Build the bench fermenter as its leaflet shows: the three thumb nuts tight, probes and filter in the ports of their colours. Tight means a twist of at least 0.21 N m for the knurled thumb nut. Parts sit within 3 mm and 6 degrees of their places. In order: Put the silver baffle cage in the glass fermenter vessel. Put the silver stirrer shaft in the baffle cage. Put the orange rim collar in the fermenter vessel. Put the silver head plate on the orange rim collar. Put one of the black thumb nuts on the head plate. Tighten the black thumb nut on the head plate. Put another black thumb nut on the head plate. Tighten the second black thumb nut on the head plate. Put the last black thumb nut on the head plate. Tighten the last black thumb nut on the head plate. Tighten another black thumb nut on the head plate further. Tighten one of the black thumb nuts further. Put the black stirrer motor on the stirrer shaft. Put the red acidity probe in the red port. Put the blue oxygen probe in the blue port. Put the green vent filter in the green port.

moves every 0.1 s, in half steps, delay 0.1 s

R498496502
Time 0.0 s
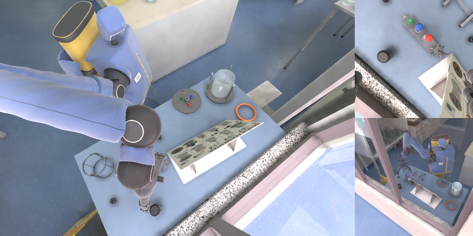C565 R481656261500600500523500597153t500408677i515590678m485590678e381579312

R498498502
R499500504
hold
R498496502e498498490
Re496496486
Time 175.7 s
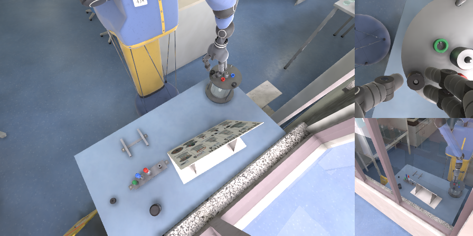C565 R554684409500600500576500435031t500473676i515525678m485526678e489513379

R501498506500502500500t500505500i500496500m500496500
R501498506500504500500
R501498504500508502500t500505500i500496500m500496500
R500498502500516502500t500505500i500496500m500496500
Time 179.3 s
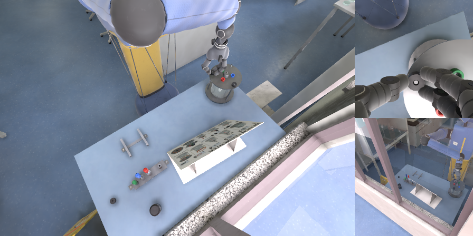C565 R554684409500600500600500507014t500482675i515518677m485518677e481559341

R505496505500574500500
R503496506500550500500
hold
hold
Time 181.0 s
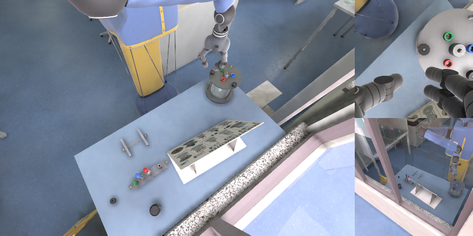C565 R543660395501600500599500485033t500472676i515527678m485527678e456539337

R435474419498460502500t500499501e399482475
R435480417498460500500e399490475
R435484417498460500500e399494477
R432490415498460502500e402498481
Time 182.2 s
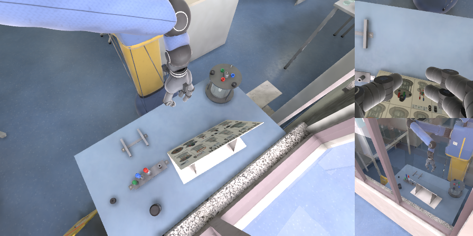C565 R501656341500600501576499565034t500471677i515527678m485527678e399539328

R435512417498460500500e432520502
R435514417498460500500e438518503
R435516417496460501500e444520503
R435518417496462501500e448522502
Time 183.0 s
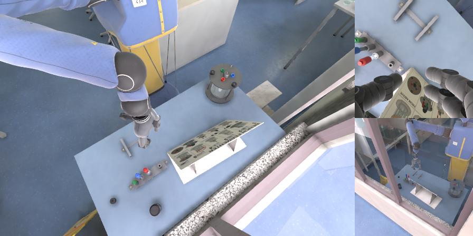C565 R470665302500600501521499598034t500471677i515527678m485527678e369549329

R435528419496462501500
R437530421498462500500
R437532421498462502500
R439534420496462501500
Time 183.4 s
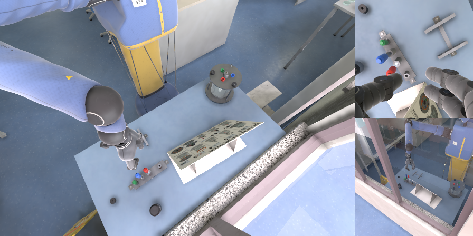C565 R457671286500600501496499600034t500471677i515527678m485527678e364553330

R439536420496462501500
R440540422496462501500e484548490
R440544424496464501500e488554488
R440550424498464500500e496554486
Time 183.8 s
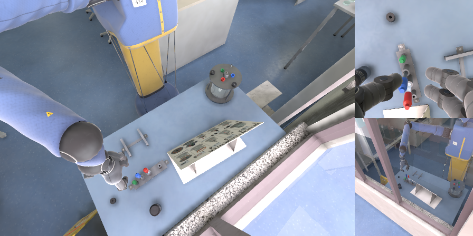C565 R442681266500600501464499593034t500471677i515527678m485527678e359562328

R444554428498466500500e504558483
R449562433496468501500e509556482
R452570439496470501500e511562482
R462570451496476501500e512560484
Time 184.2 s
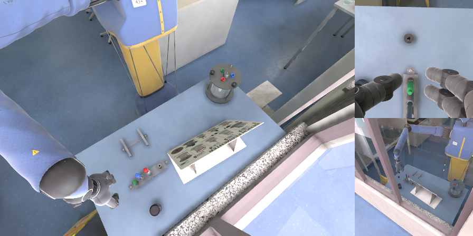C565 R429694251500600501442499582034t500471677i515527678m485527678e360573325

R474570465498482500500e512560486
R487556482498490498500e508556489
R495542495e503544493
R500522502496498501500e503528495
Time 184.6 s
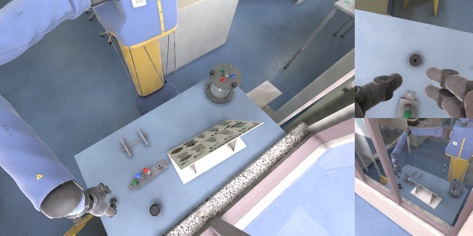C565 R424708244500600502433499574034t500471677i515527678m485527678e361582323

R503506504
hold
hold
hold
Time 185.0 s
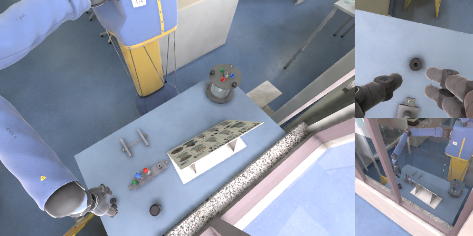C565 R424711243499600500433499574034t500471677i515527678m485527678e361585323

hold
hold
R503494504
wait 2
R501496504
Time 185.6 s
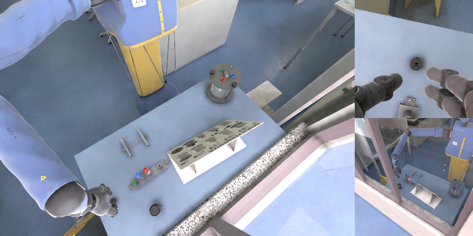C565 R424711243499600500433500574034t500471677i515527678m485527678e361584323

hold
R499502504500496500500
R494516501500482500500
R492534499500468500500
R491550497500462500500e513540492
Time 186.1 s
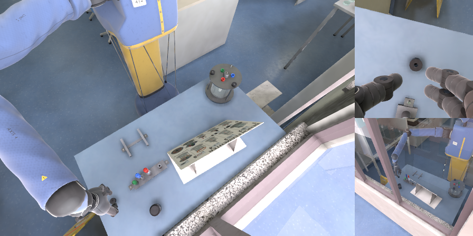C565 R423712243499600500428499570034t500471677i515527678m485527678e361585323

R491556497500464498500e509548493
R494546499500478498500
R498530502
R501514506
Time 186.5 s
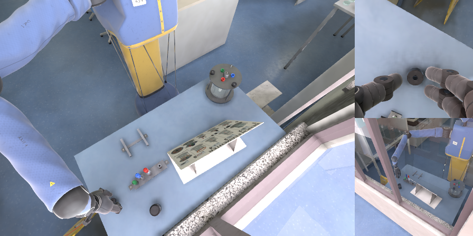C565 R422725242500600501414500551034t500471677i515527678m485527678e363592322

hold
hold
hold
R500496500t500506500i500496501m500494500
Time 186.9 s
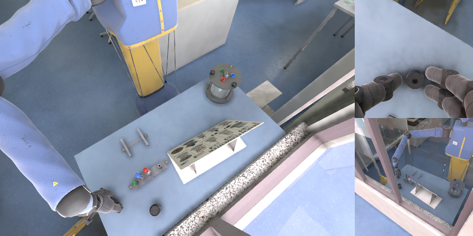C565 R422726243500600501414500551034t500471677i515527678m485527678e362593322

R500496498
Rt500506499i500496500m500494499
R500496502t500506500i500494500m500494500
Rt500506500i500494500m500495500
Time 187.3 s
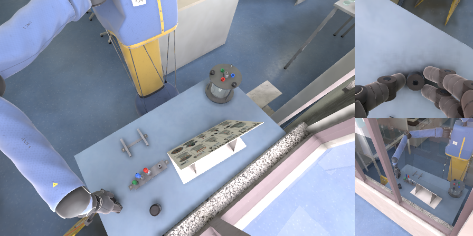C565 R422726242500600500414500551024t500476677i515524678m485522678e363593322

Rt500505500i500495500m500495500
Rt500502499i500499499m500498499
Rt500508496i500494497m500493497
Rt500515493i500489495m500488495
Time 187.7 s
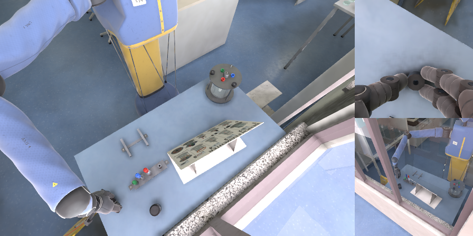C565 R422726242500600500414500551018t500480677i515520679m485519679e363593322

R501494504t500520492i500485495m500484494
R501478504
R501456504498500500500i500487496
R506428511498498500500m500484494
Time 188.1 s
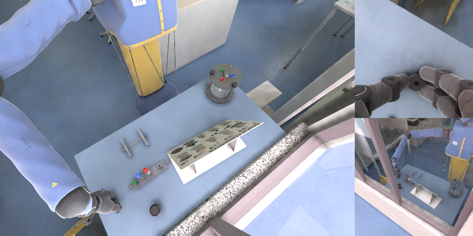C565 R422723242500600500414500551014t500482676i515518678m485519678e361591322

R511408521500494502500
R524400535500488502500
R534402547500484500500
R541410558502480500500e495458507
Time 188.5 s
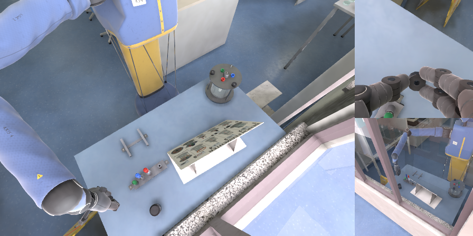C565 R424708246500600499412500547013t500483676i515517678m485519678e357584324

R544418566502478502500
R551426571502476502500
R554432575502474502500
R558436578502472500500
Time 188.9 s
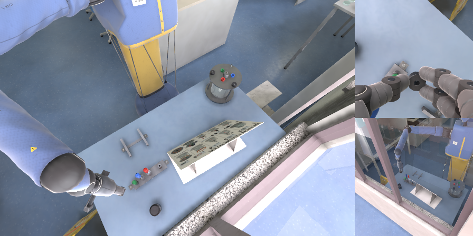C565 R434691259500600499405500532013t500483676i515517677m485519678e354576327

R561442582502472500500e518458501
R563446583502472502500e527444502
R565448583502470502500e528452500
R566454585504470499500e528468498
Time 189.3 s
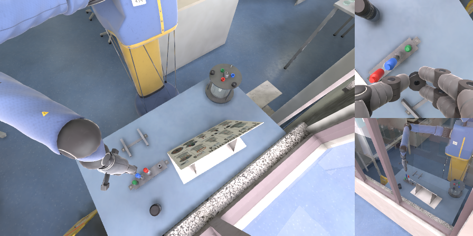C565 R446678275500600498401500512013t500483676i515516677m485519678e356566328

R565458583504470499500t500517493i500490496m500483493
R567460583502470500500e538472494
R570462584502468500500e548448499
R572464586502468500500e555446500
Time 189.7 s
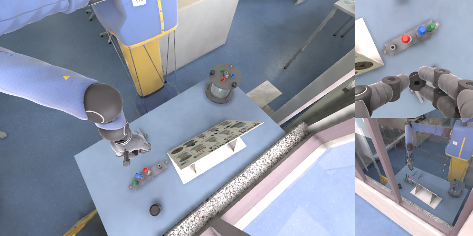C565 R462668294500600499401500487012t500483676i515515677m485519678e365555328

R572464586502468500500e554460498
R572468586502470500500e554472496
R572472584502468500500e558476495
R573474582502468500500e562476495
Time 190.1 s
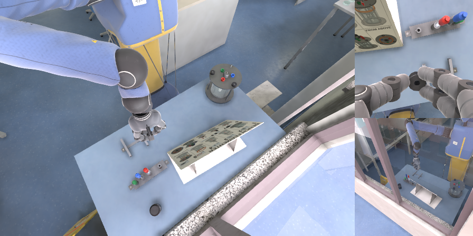C565 R478662312500600499406499465012t500483676i515515677m485519678e377547328

R573474584502468500500e566476496
R576476586502468500500i500492498m500482493e568480496
R573478584502470500500e571480499
R573478584502470500500e573478501
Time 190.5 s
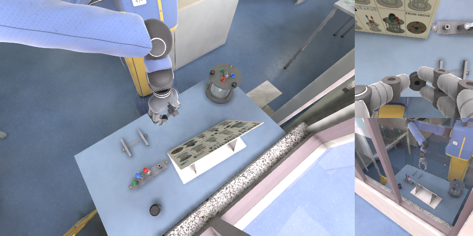C565 R494657329499600499418499443012t500483676i515515677m485519678e393540327

R573480584502468500500e575480503
R575482584502468500500e580482504
R575486584502468500500e582484508
R577486583502468498500e585484511
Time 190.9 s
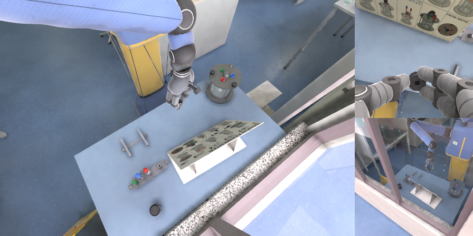C565 R508654344499600500431499428012t500483676i515514677m485519678e407536329

R575488582500468498500
R575490584500468500500
R575492584502468500500
R577494583502468500500e588490523
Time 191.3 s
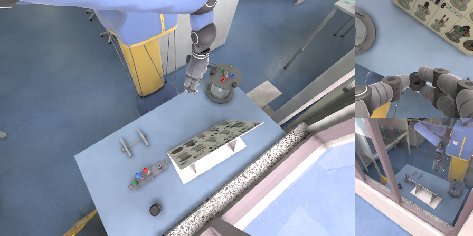C565 R524652361499600499450499413012t500483676i515515678m485519678e427531332

R575496582502468500500e589490529
R577498583500468498500e590494531
R575500584500468498500e588498531
R573504584502468498500e590502535
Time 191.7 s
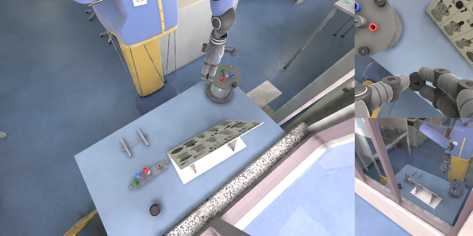C565 R541651378499600500473499404013t500483676i515516678m485519678e448529339

R575506582502470500500
R575512582500470500500i500490495
R573516582500468498500
R572522584502468498500
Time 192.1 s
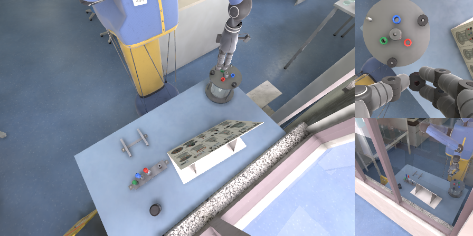C565 R557653395499600500496500400013t500483676i515517678m485519678e469528349

R569528583502470498500
R569538579500472498500e587522552
R563548571500474498500e583526550
R547556558500478498500
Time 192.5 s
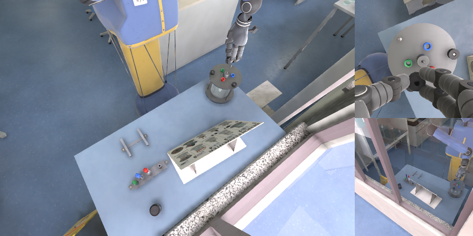C565 R574661414499600500521500402013t500483676i515517677m485519678e493533363

R533558542502484498500
R517550522
R505536507500498498500
R499518504
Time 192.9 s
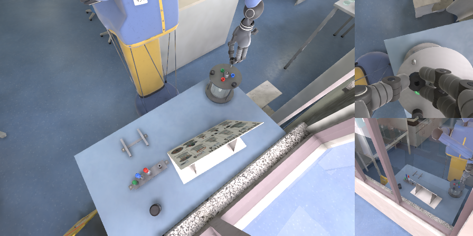C565 R581672421499600500530500405013t500483676i515517677m485519678e500539366

hold
hold
hold
hold
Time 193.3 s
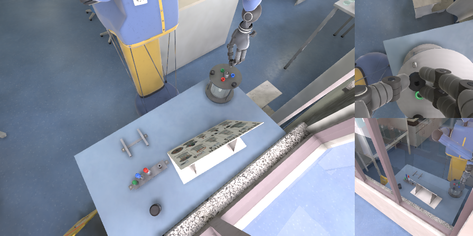C565 R581674422500600500531500405013t500483676i515517677m485519678e501540366

hold
R500500500
hold
hold
hold
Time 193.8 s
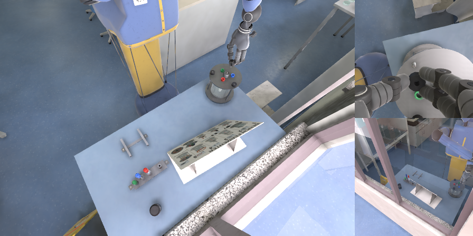C565 R581674421500600500531500405013t500483676i515517677m485519678e501541366

R501500504500490500500t500516493i500490497m500481492
R503504506500480500500
R505506507500474500500
R507506507500470500500
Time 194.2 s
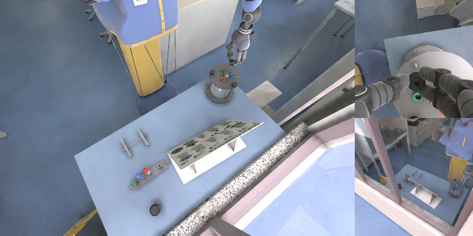C565 R581675422500600500540500408013t500483676i515517678m485519678e501540366

R507506509500468500500
R507506509500468500500
R505510507500474500500
R505514505500480498500
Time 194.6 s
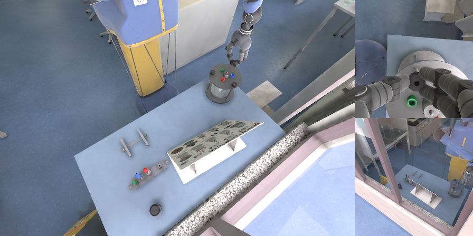C565 R583678423499600500561500421013t500483676i515517678m485519678e504539370

R503518506500488498500
R501518504
R498516502
R498514502500502500500
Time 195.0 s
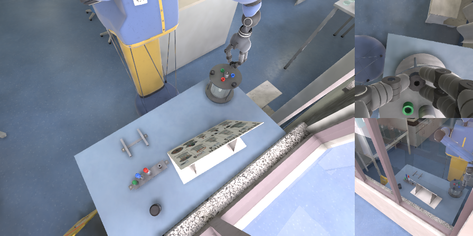C565 R584681423500600500566500424013t500483676i515517678m485519678e505541370

R500508500500512500500
R500502498500526500500
R500500498500548500500
R500498500500570502500
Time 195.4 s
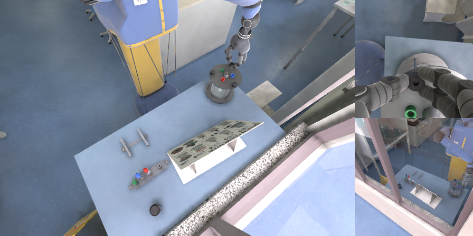C565 R584683423500600500555500416013t500481676i515516677m485518677e506543369

R502498500500588502500
R502498500500598500500
R502498500498604500500
R502498500500604500500
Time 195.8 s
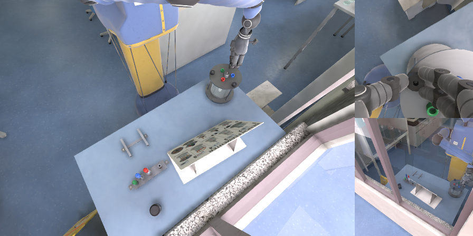C565 R584683423500600500492500400013t500481676i515516677m485518677e505551365

R502498500500602500500e499538482
R502498500500602502500
R502498500500602502500
R502498500500600500500
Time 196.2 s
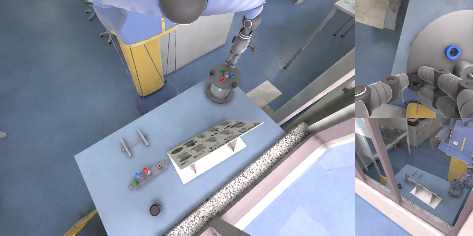C565 R585683423500600500425500434013t500481676i515516677m485518677e505559361

R500498500498600500500
R500498500500600500500
R502498500500600500500e501532492
R500496500500598502500
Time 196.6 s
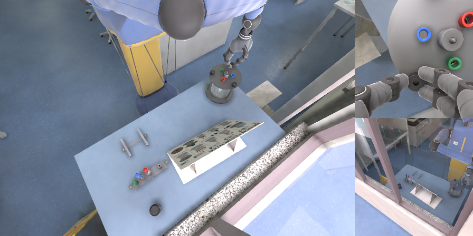C565 R585683422500600500400500503013t500481676i515516677m485518677e505568357

R500496500500596502500
R502496500500596500500
R500498500500594500500e498498498
R500498502500590500500e501482506
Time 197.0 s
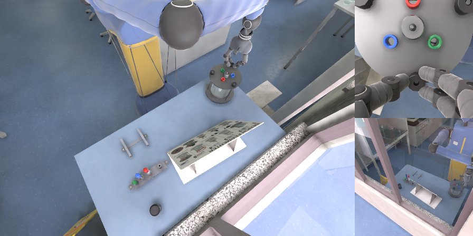C565 R584683422500600501433499574013t500482676i515517678m485519678e505574355

R500496502498586500500t500517492m500483493
R500496502500586500500
R500498502500586500500e498496498
R500496502500588500500e498482502
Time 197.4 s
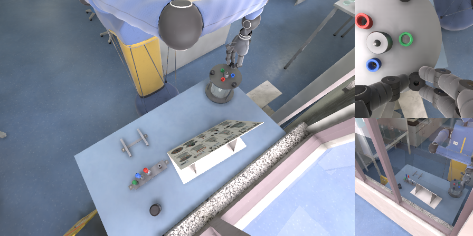C565 R584683422500600500483500599013t500482676i515517678m485519678e504575355

R501496504500594500500
R503496504500596500500e500508498
R502496502500592500500e498484502
R502496502500588500500
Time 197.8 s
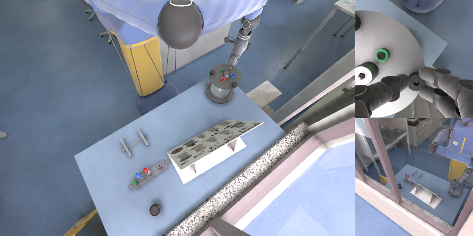C565 R583683422500600500550500587013t500482676i515517678m485518677e504574355

R502496502500588500500e499514496
R502496502500588500500e503498504
R502496502500586500500e501482506
R502496502500590500500
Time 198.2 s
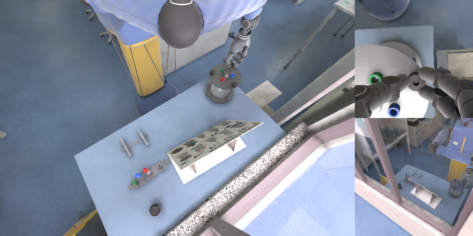C565 R583683422500600500592500538013t500482676i515516678m485518677e504573355

R504496501500594500500e499520494
R504496501500592500500e502502502
R502498502500580500500e502460512
R502498500500558500500e500444516
